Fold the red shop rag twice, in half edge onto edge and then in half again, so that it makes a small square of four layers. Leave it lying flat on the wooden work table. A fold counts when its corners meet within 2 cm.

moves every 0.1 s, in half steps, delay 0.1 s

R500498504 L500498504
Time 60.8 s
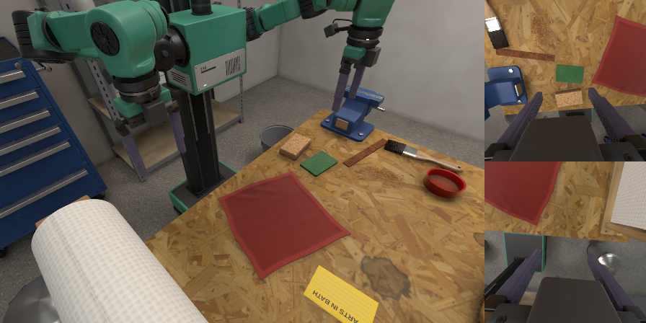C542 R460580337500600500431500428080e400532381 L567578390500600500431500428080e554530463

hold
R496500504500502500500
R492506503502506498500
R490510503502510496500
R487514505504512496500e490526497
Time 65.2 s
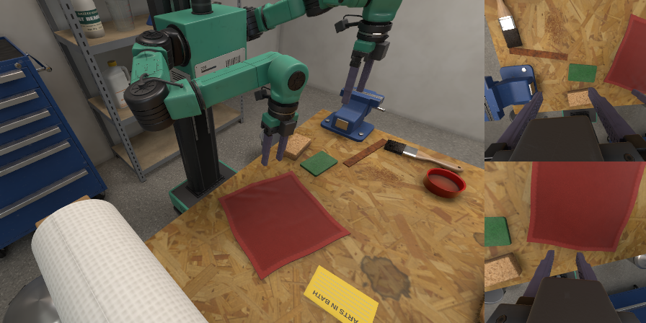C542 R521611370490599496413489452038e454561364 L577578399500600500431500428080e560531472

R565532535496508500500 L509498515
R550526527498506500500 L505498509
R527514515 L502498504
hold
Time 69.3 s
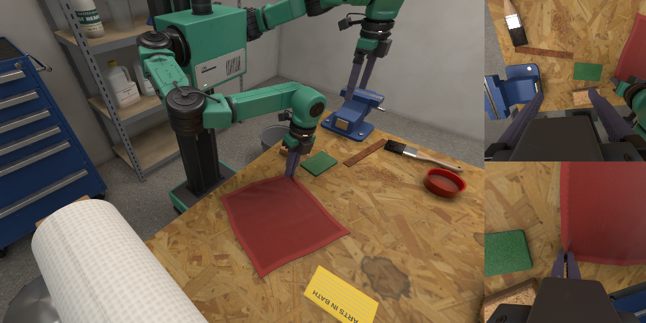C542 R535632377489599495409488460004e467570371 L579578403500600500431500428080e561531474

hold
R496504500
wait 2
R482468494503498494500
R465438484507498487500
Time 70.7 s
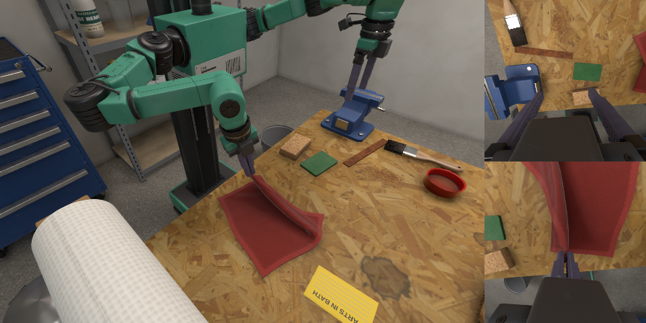C542 R502616362522597511414524456003e419562366 L579578403500600500431500428080e561531474

R458512482505498488500
R484504494
hold
hold
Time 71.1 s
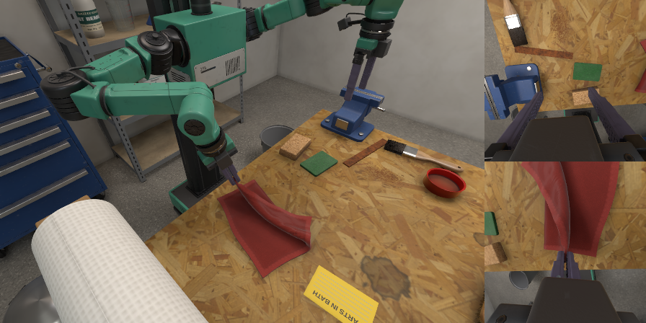C542 R494618358528595515416532455003e406558371 L579578403500600500431500428080e561531474

hold
hold
hold
R500498504
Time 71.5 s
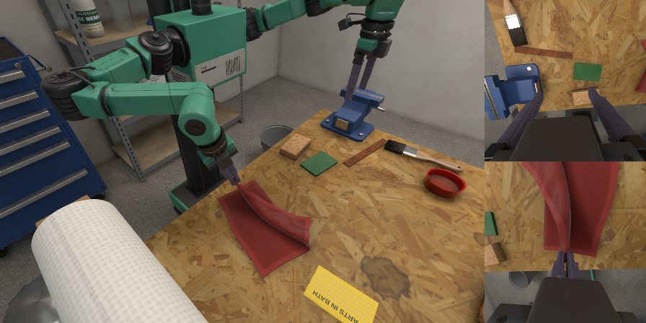C542 R494618358528595515416531456003e406558371 L579578403500600500431500428080e561531474

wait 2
R500498502
hold
R494506497
R483518490502504498500
R473530485502506496500
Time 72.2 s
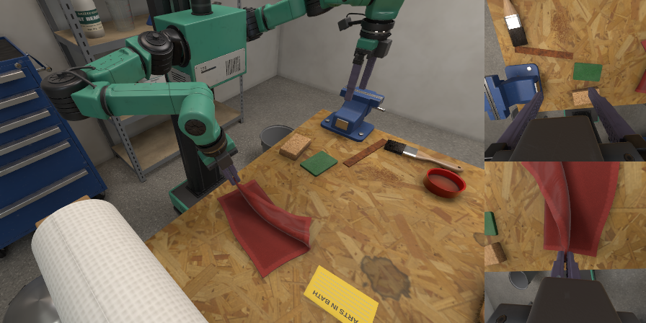C542 R494619358528595515416531455003e406558371 L579578403500600500431500428080e561531474

R470534483500504496500 L498498502
R473534485500504496500
R479528488
R487516493500502500523
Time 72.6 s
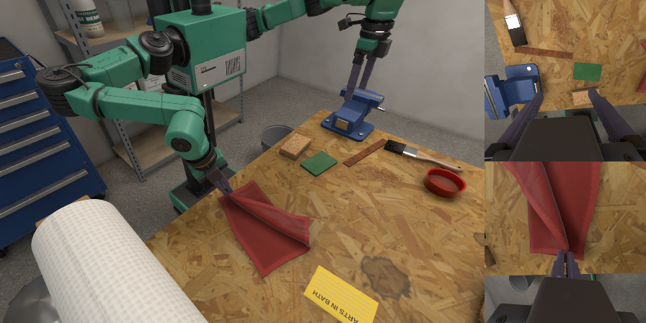C542 R488626355531594515415534459003e402557374 L579578403500600500431500428080e561531474

R494506499
hold
hold
hold
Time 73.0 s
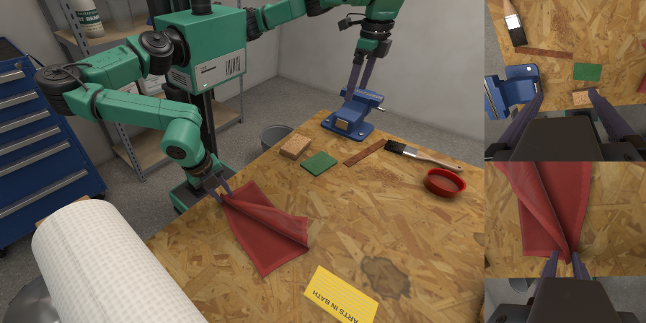C542 R487629354531594515415534460026e401557374 L579578403500600500431500428080e561531474

hold
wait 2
R498472500498498500500
R500448496496494502500
R521446490491484505500
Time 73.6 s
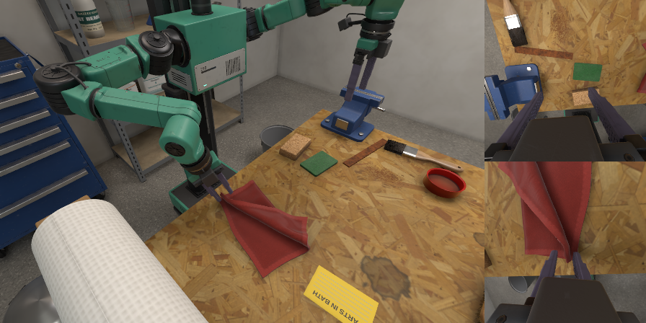C542 R487625353530594514416534458026e401556374 L579578403500600500431500428080e561531474

R550458483487474511500
R575468475484468515500e602536448
R591474471484468517500e619530452
R596482469482468516500e628518463
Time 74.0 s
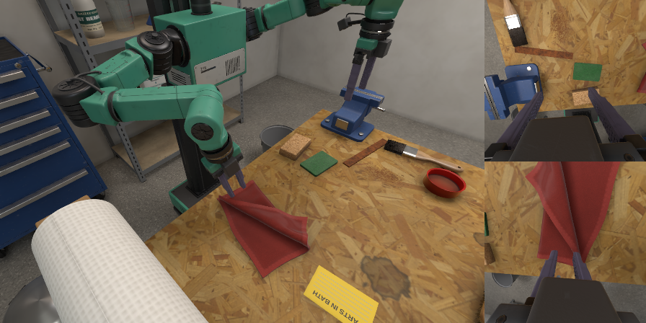C542 R498617348520597511423522440026e412561368 L579578403500600500431500428080e561531474

R591490471482468514500e629512477
R587496473482466514500
R585502472482468514500
R583508470480468514500
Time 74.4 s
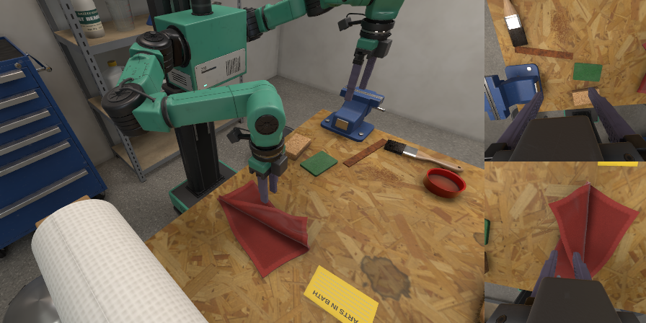C542 R518615342507600503439506421026e439563362 L579578403500600500431500428080e561531474

R579512470480468514500
R573514471483470512500
R561512476485474509500
R536506485489484505500
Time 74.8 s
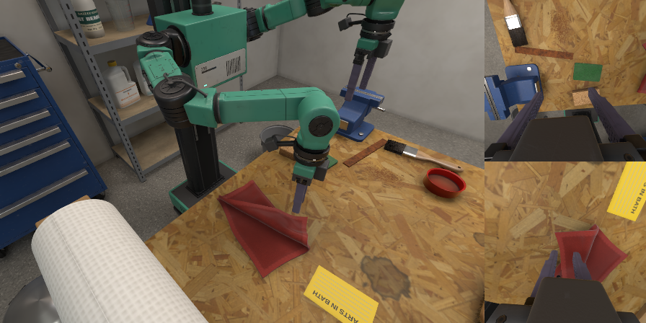C542 R535618336497600492458492410026e465562368 L579578403500600500431500428080e561531474

R511502493
hold
hold
hold
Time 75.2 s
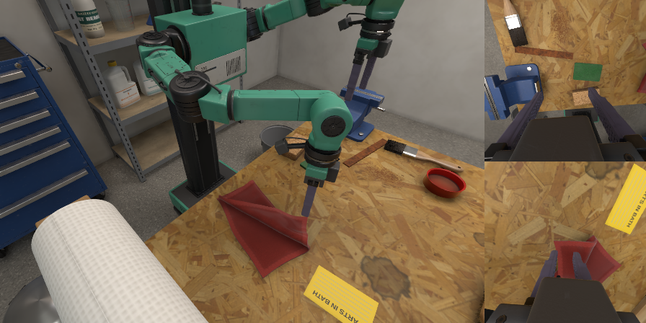C542 R538618334495599489462488408026e472561372 L579578403500600500431500428080e561531475

hold
hold
R498500502
hold
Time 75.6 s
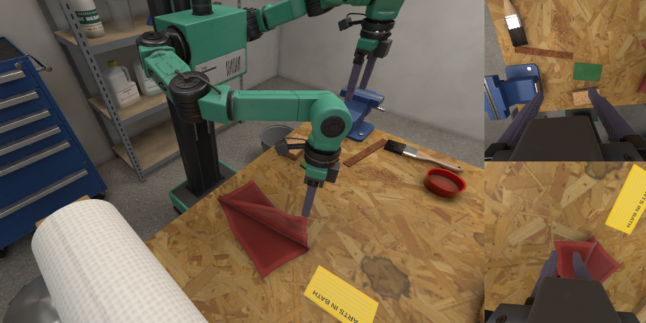C542 R538618334496599489462488408026e472561372 L579578403500600500431500428080e561531475

hold
hold
R497518510500490500500
R498538518500482500500
R498548518500480500500
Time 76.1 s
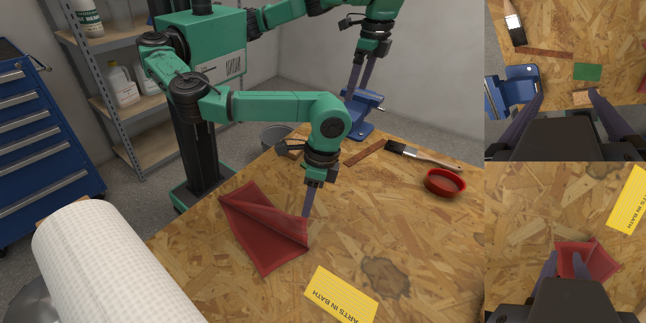C542 R538620335496599489465488407026e471562371 L579578403500600500431500428080e561531474

R500546516500480500500
R499540512500486500500
R497528506
R498514504500498498500
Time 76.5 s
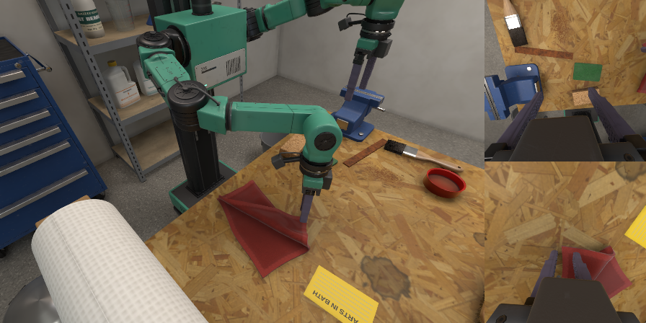C542 R538630338497599488477488403026e469567371 L579578403500600500431500428080e561531474

hold
hold
hold
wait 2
R498502502
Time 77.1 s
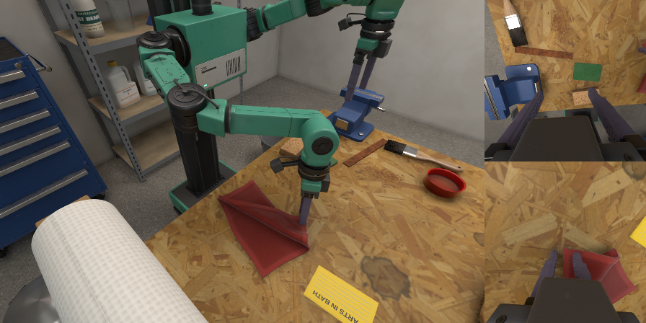C542 R538632338498599488478488403026e469568371 L579578403500600500431500428080e561531474

R498504502
R498504502
R496506500500500500495
hold
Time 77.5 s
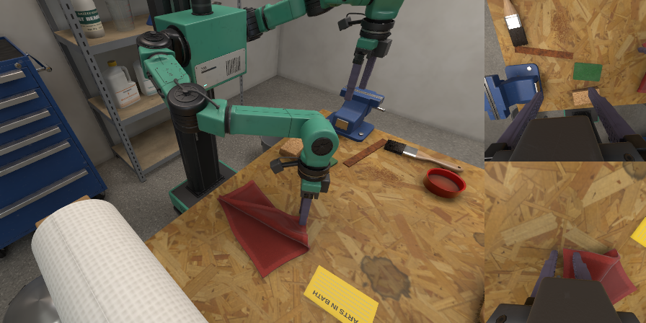C542 R538632338498599488478488403026e469568371 L579578403500600500431500428080e561531474

R496504498500500502490
R496504496
R495504493498500500484
R495504491
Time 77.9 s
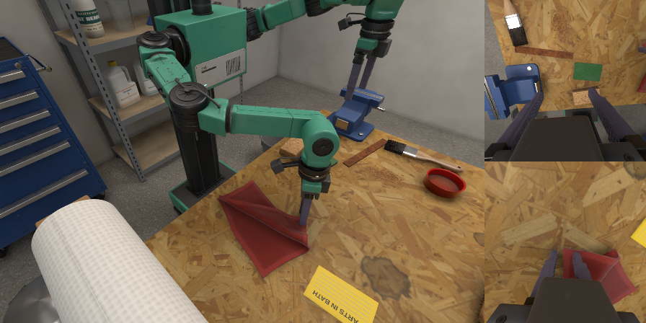C542 R538632337497599488478488403013e470568372 L579578403500600500431500428080e561531474

R496502496500500500496
R496502496
R496504498
R496504496
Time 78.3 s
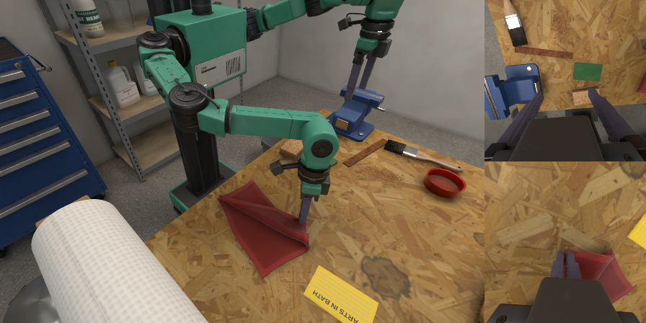C542 R537632336498599488478488403005e470568372 L579578403500600500431500428080e561531474

hold
R496504498
hold
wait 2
R492476495505512494500
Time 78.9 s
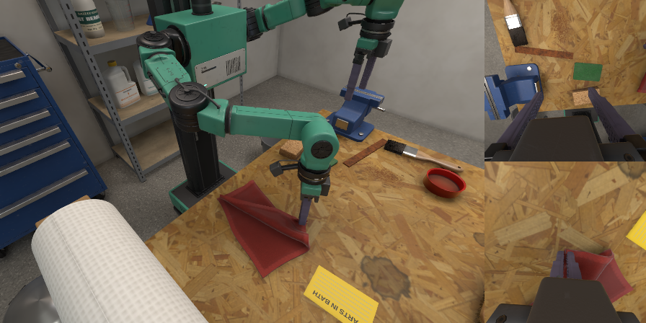C542 R537632336498599488478488403005e470568372 L579578403500600500431500428080e561531474

R487452489509524489500
R482444482510530485500
R478448482510530485500
R476450481510530485500
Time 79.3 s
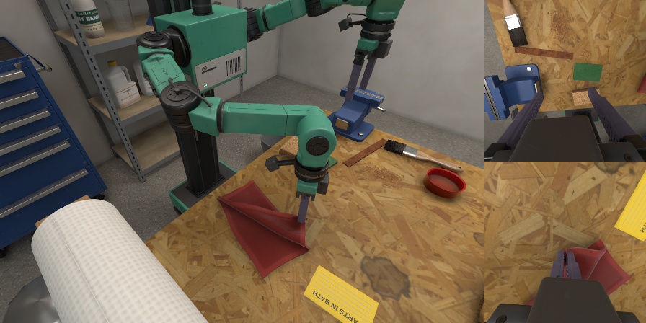C542 R535625333503600493464494407005e465566369 L579578403500600500431500428080e561531474

R474454477511528487500
R473458473511528487500
R471464471510530485500
R467468471510530485500
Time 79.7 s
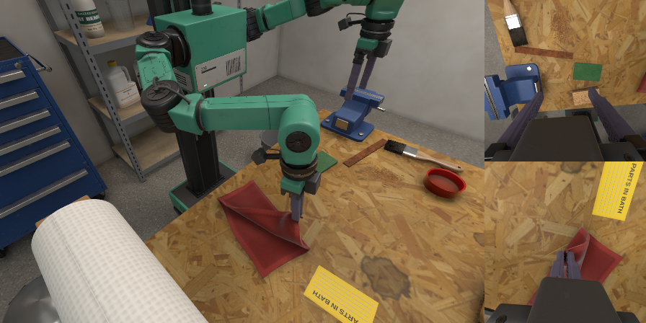C542 R530616328513599499445506417005e458564365 L579578403500600500431500428080e561531475

R467474471511530487500
R467480471511530487500
R467486471510530485500
R467490473510528485500
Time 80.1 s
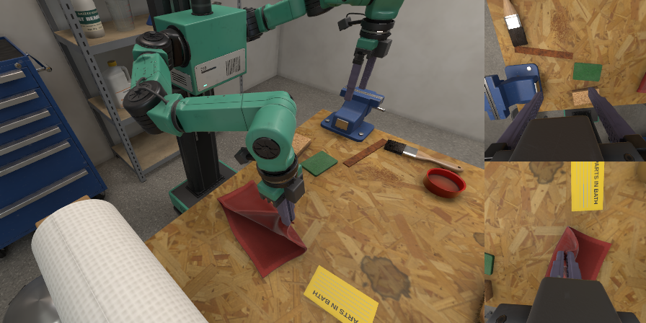C542 R523610321523597503429519432005e450563363 L579578403500600500431500428080e561531474

R468492477509526487500e464494496
R479494486505516492500e480496498
R492496497502506498500
R500500504
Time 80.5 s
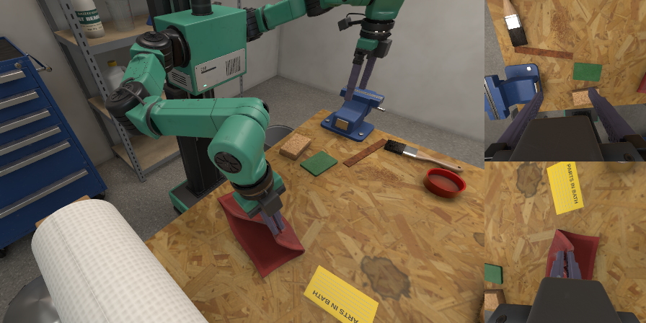C542 R517609315533594503421529447005e442563362 L579578403500600500431500428080e561531474

hold
hold
hold
R485514486500502498500
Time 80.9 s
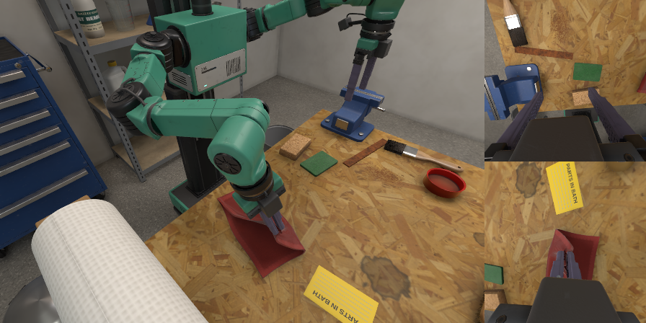C542 R517609315532595504420529447005e442563362 L579578403500600500431500428080e561531474

R473530471500504496500
R471540465503506494500
R477544466503504494500
R485550470500504496500
